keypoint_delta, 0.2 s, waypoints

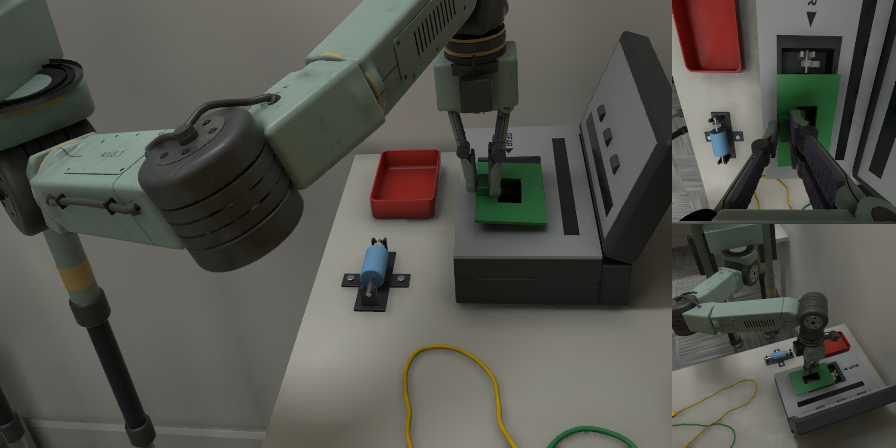R 114 439 758, 3 100 0, 98 -3 -17, 13. Camera 544, -7 54 84, 99 12 0

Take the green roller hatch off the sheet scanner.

R494500451507499498482501502
